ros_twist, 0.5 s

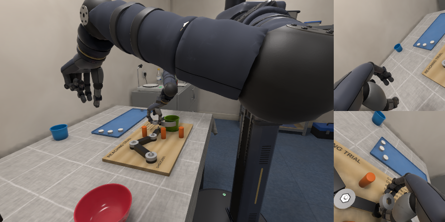R 374 -198 823, -4 -6 -100, 88 -48 -1, 31, tips 15 22 124, 24 67 125, 6 68 125, -10 43 56, -22 42 51. L 521 241 1074, 10 -9 -99, -76 64 -14, 35, tips 15 -21 125, 24 -72 126, 6 -72 126, -10 -40 66, -21 -39 60. Base. Camera 320 685 1185, -2 -95 -32, -100 2 -2

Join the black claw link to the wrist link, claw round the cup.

right_twist: {linear: {x: -0.025, y: -0.010, z: -0.052}, angular: {x: 0.00, y: 0.00, z: 0.00}}
right_gripper: {position: 0.016}
right_thumb: {thumb_x: 0.000, thumb_y: 0.000, thumb_z: 0.000}
right_index: {index_x: 0.000, index_y: 0.000, index_z: 0.000}
right_middle: {middle_x: 0.000, middle_y: 0.000, middle_z: 0.000}
right_ring: {ring_x: 0.000, ring_y: 0.000, ring_z: 0.000}
right_little: {little_x: 0.000, little_y: 0.000, little_z: 0.000}
left_twist: {linear: {x: 0.000, y: 0.000, z: 0.000}, angular: {x: 0.00, y: 0.00, z: 0.00}}
left_gripper: {position: 0.035}
left_thumb: {thumb_x: 0.000, thumb_y: 0.000, thumb_z: 0.000}
left_index: {index_x: 0.000, index_y: 0.000, index_z: 0.000}
left_middle: {middle_x: 0.000, middle_y: 0.000, middle_z: 0.000}
left_ring: {ring_x: 0.000, ring_y: 0.000, ring_z: 0.000}
left_little: {little_x: 0.000, little_y: 0.000, little_z: 0.000}
cmd_vel: {linear: {x: 0.000, y: 0.000}, angular: {z: 0.000}}
